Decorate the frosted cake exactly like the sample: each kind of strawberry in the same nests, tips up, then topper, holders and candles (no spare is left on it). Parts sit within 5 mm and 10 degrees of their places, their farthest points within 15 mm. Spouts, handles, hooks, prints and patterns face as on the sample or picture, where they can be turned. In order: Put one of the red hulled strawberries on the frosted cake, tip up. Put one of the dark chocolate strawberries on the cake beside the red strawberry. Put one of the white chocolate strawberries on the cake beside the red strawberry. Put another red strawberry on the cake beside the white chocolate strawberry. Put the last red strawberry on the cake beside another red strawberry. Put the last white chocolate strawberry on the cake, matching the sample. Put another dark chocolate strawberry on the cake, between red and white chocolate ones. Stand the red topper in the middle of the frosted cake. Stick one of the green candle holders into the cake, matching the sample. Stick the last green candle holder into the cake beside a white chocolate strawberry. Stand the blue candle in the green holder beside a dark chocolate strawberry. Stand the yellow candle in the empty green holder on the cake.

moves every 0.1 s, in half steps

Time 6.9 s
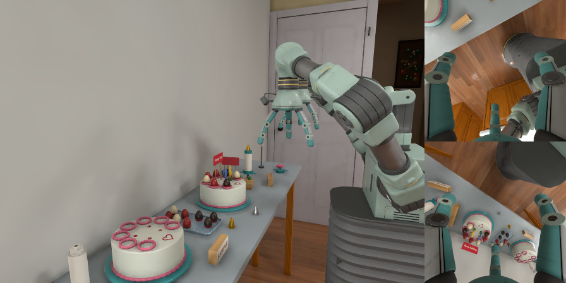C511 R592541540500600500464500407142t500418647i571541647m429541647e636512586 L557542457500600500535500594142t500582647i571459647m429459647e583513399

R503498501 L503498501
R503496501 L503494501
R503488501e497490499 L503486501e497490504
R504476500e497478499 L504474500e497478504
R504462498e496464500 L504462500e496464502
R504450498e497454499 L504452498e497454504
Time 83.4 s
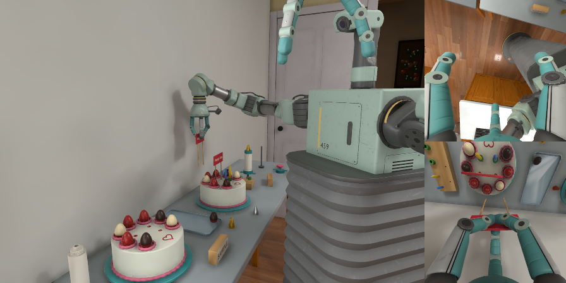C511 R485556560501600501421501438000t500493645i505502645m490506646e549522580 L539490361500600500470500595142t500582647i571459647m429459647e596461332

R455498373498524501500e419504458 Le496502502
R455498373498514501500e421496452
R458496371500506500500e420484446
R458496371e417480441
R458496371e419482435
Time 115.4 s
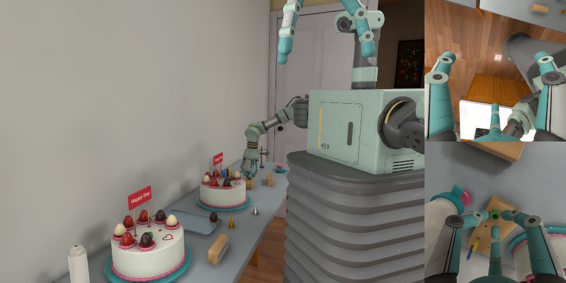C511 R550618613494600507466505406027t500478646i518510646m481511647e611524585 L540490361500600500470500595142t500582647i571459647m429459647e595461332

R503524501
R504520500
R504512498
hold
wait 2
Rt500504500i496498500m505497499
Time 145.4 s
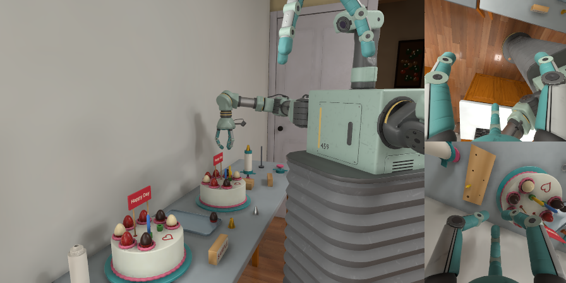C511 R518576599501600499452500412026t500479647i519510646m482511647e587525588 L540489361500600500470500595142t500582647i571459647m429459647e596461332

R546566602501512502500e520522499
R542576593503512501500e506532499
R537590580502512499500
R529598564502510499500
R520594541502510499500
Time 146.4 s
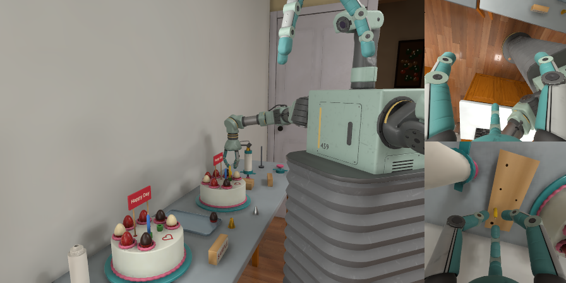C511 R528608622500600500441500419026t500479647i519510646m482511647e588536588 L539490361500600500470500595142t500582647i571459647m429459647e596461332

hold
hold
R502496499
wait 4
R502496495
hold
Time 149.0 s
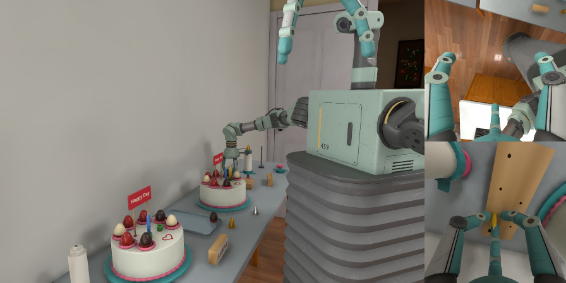C511 R526618622500600500441500419019t500483647i516509646m485509646e584540587 L539489361500600500470500595142t500582647i571459647m429459647e596461332

Rt500505500i496498500m504497500
Rt500505500i496498500m504498500
Rt500505500i496498500m505497500
Rt500505500i496498500
Rt500501500i496498500m500499500
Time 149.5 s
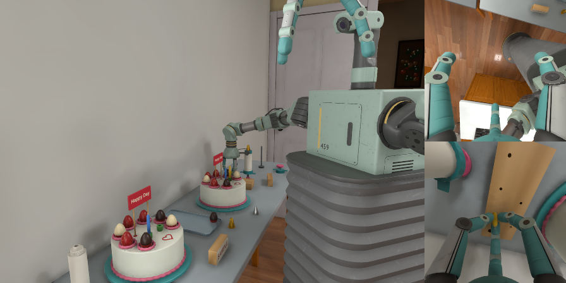C511 R525618622500600500441500419008t500489647i511507647m490507647e584540587 L539490361500600500470500595142t500582647i571459647m429459647e596461332

Ri496497500
Ri496497500
Ri496497500
Rt500504498i497498498m505497498
Rt500509496i492495494m512494494
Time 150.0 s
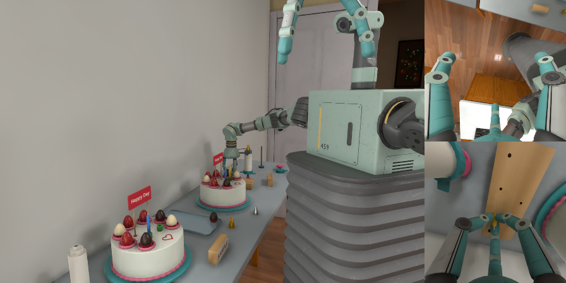C511 R526618622500600500441500419006t500488647i508504647m489506647e584540587 L539490361500600500470500595142t500582647i571459647m429459647e596461332

Rt500514493i486492490m517491490
R502494499t500514493i485492490m517490489
R504484498t500509496i490495494m512493493e500502500
R504472498
R504458498m512492493
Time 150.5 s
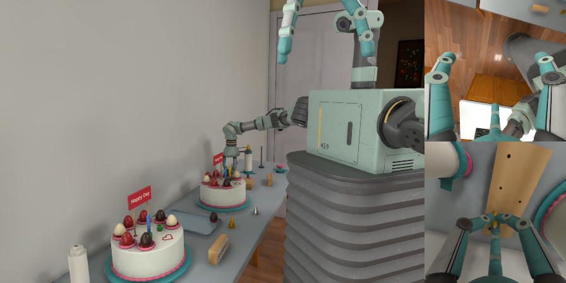C511 R525615622500600500441500419004t500490647i508504646m490506647e585540587 L539489361500600500470500595142t500582647i571459647m429459647e596461332

R504448498t500509495
R500436496
R497428490500496500500
R486414476500492500500e502470504
R475402459500490500500e497468504
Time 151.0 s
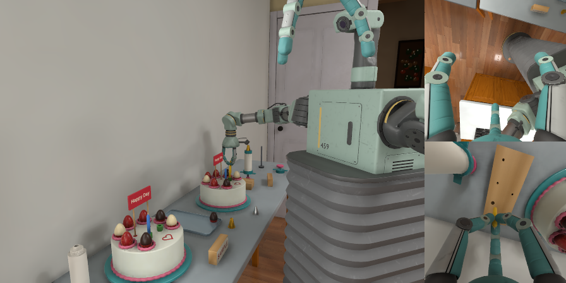C511 R524601620500600500444500417004t500490646i508504646m490506647e587534588 L540490361500600500470500595142t500582647i571459647m429459647e596461332

R460400437500488500500e486472503
R451408419500488500500t500510495i488494493m513491492
R443420408500488500500t500511494i486493491m515490490
R442432401499488498500t500510495i488494493m513491492
R441440395499486498500t500509495i489495493
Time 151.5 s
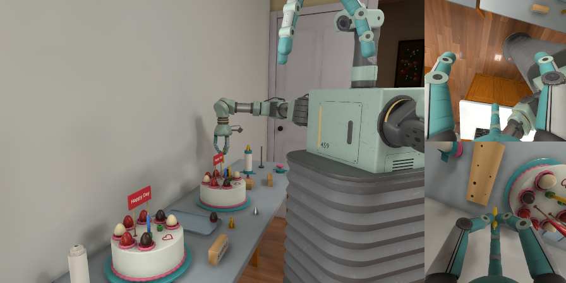C511 R512583601500600501451501413004t500490646i507504646m490506647e583528588 L539490361500600500470500595142t500582647i571459647m429459647e596461331

R442446393498486501500i490495494m512492493
R443452390498488501500
R444458387498488501500t500509496
R445462384500488500500e425496488
R444464383500488500500
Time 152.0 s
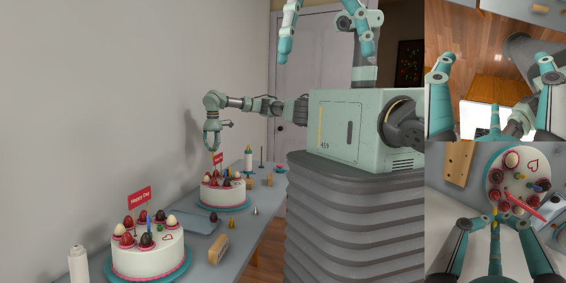C511 R499573577500600500460500408004t500490647i507504646m490506647e570525587 L540489361500600500470500595142t500582647i571459647m429459647e596461331

R446468382500488500500
R448470381498486501500
R449476380498486501500
R449478380498488501500
R450480377500488500500
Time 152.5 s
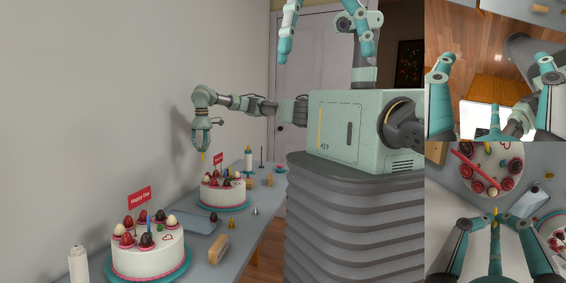C511 R487568551500600500469500405004t500490647i507504646m490506647e552523581 L539489361500600500470500595142t500582647i571459647m429459647e596461332

R452482376500488500500
R456484375500486500500
R456486375498488501500e408484441
R458488376498488501500
R458492376498488501500
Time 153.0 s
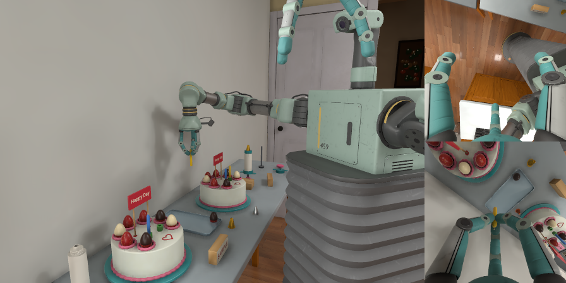C511 R477565523500600500478500402004t500490647i507504646m490506647e531521570 L539489361500600500470500595142t500582647i571459647m429459647e596461332

R460496375500486500500
R461498372500486500500
R463500371500488500500
R465502372498488501500
R468508373498488501500
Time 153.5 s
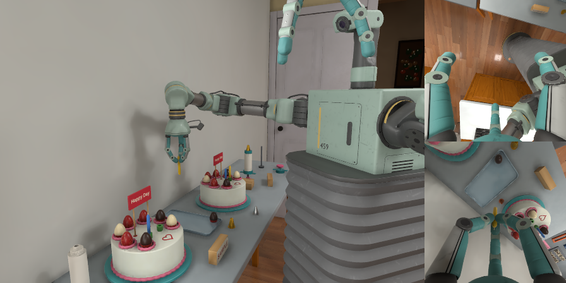C511 R468566495501600500488500401004t500490647i507504646m490506647e513520551 L539490361500600500470500595142t500582647i571459647m429459647e596461332

R468510373498486501500
R470516372501488502500
R473520373501488502500
R475528374501488502500
R477534377498486501500
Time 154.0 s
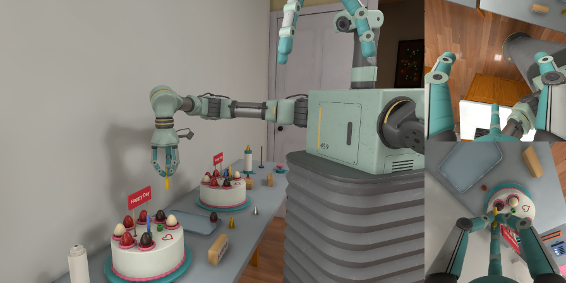C511 R461571467500600501498501400004t500490647i507504646m490506647e500521528 L540490361500600500470500595142t500582647i571459647m429459647e596461332

R480548383498486501500
R486558395498488501500t500510495i489496494m513491492
R492566421498490501500t500509495i490496494m512491492
R496564451498492501500t500510495i489495494
R498550479t500509495i490496494
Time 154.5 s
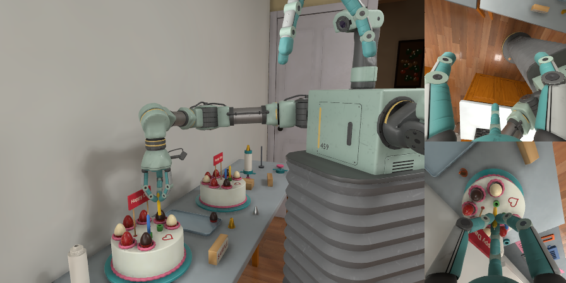C511 R458584448501600500506500400004t500490646i507505646m490506647e496529509 L540490361500600500470500595142t500582647i571459647m429459647e596461332

R501534493
hold
hold
R503498501
hold
hold
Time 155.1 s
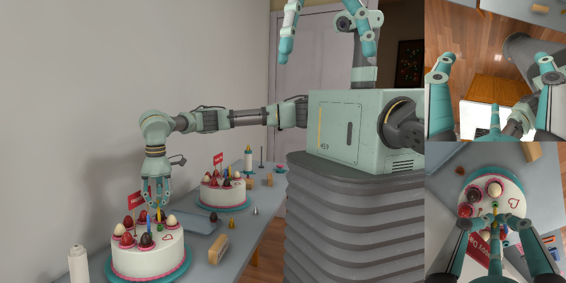C511 R458588447500600500507500400004t500490646i507505646m490506647e496532507 L540490361500600500470500595142t500582647i571459647m429459647e596461332

hold
hold
R503498505
hold
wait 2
R503504501
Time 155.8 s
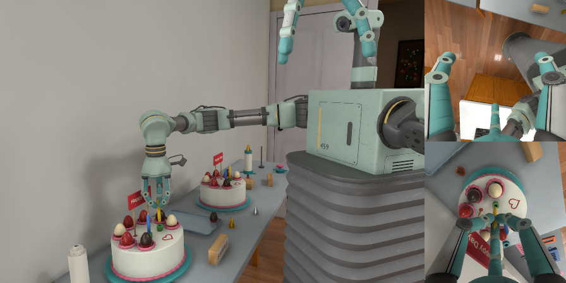C511 R458588448500600500507500400004t500490646i507505646m490506647e496532508 L540490361500600500470500595142t500582647i571459647m429459647e596461332

R503510501
R504510500
R503504501
hold
R504498503
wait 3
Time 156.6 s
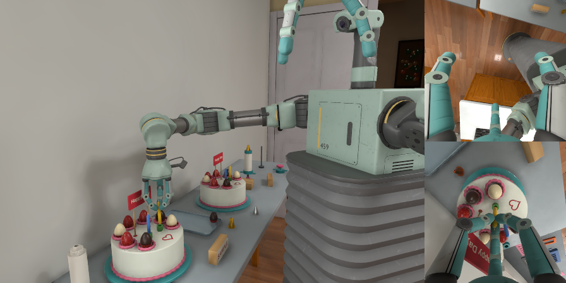C511 R458590448500600500507500400004t500490646i507505646m490506647e496533508 L540490361500600500470500595142t500582647i571459647m429459647e596461332

R503502501
R503504501t499509496i491495495
R502508499
R501510497
R502512499
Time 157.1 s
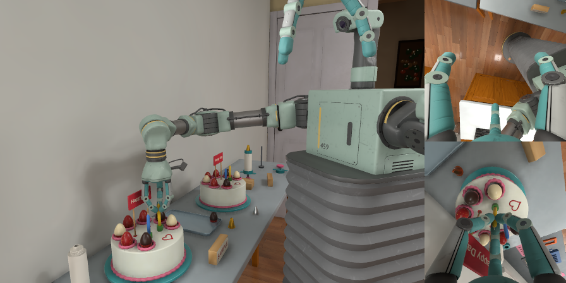C511 R458592447501600500506500400004t500490647i508504646m490506647e496534508 L540490361500600500470500595142t500582647i571459647m429459647e596461332

R503516501
R504516503
R504518503t499510495i490495494m513491492
R503518501t499511494i488494493m515491491
R503518501t499512493i486493492m516490489
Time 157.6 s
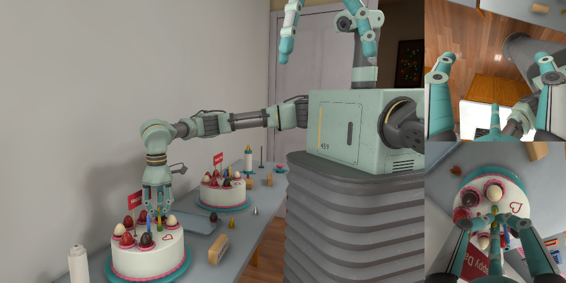C511 R458595447500600499507499400004t500490646i507504646m490506646e496536507 L540490361500600500470500595142t500582647i571459647m429459647e596461332

R503514501t499513493i486493491m517489488
Rt499512493
Rt499512494m516489489
hold
hold
hold
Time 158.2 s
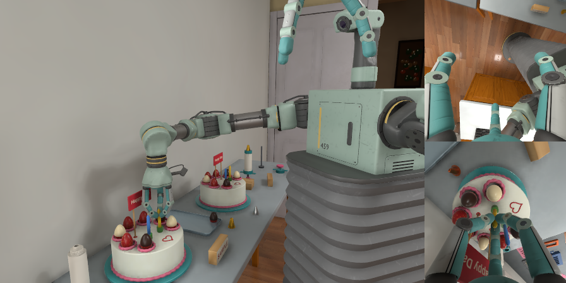C511 R458596447500600499507499400003t500490646i507504646m490506646e496537507 L540490361500600500470500595142t500582647i571459647m429459647e596461332

Rt499509495i489495494m513491492
R502500504t500503498i496498498m504497497
R502490504t500499500i501500500m499500500
R502476504t500498500i502501500m498501500
R503454501t500497500i503502500m498501500
R505432502t500496500i503502500m497502500
R516414505t500492500i508505500m493504500
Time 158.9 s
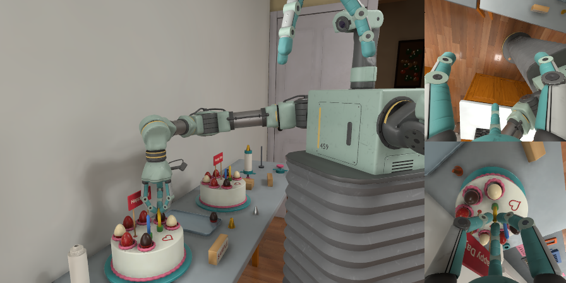C511 R458590447500600500507500400011t500486646i511506646m487507646e496533508 L539490361500600500470500595142t500582647i571459647m429459647e596461332

R531404513t500493500m494503500
R555404522t500495500i506504500
R575412530
R594428536
R602442539
